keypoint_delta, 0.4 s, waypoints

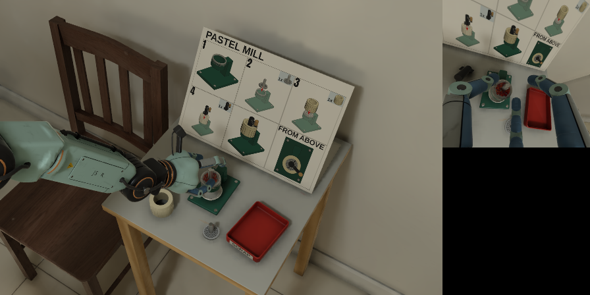R -24 986 714, 59 61 52, 67 -1 -75, 54, tips 0 -42 147, 27 16 150, -27 16 150. Base. Camera 1128, 0 79 62, 100 0 0

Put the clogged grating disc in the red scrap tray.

R500499500513502484486502515t500500500i485492498m515491498 B499500500
